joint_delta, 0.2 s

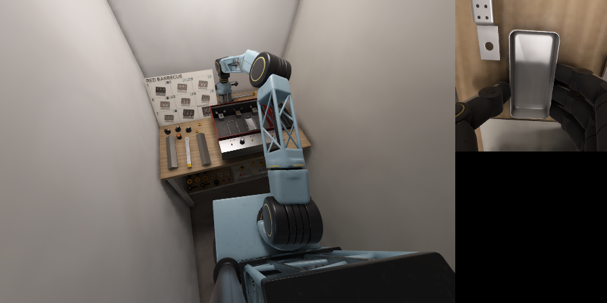R joints 6 64 27 58 -27 62 -167, 937 102 26, 1 0 -100, -99 -13 -1, 50, tips 0 -37 175, 30 36 178, 0 36 178, -30 36 178. Torso joints 497. Base. Camera 9 195 795, 53 -7 -84, -13 -99 0

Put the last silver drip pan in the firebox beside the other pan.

R502484504499504516498485t500526491i500485496m500485496r500485496 B500500500
